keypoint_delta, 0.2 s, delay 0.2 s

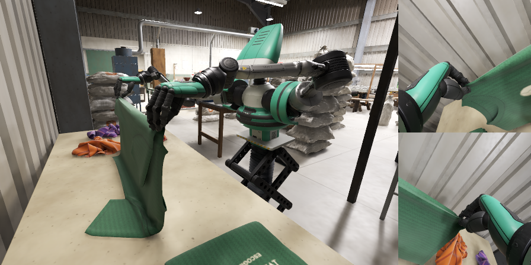R -400 117 989, -44 86 -24, -76 -50 -41, 0, tips 17 38 125, 22 52 126, 2 47 125, -12 47 122, -28 48 109. L -100 116 446, -44 87 -25, 76 50 42, 0, tips 16 -37 125, 21 -52 126, 6 -51 126, -13 -47 122, -28 -49 109. Base. Camera 1268, 0 29 96, 100 -1 0

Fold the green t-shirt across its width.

R516519509507503503506504503t504539478i496474487m503491495r500500500l500500500 L517520510504503502504504502t504459478i497525488m499513493r500501500l500500500
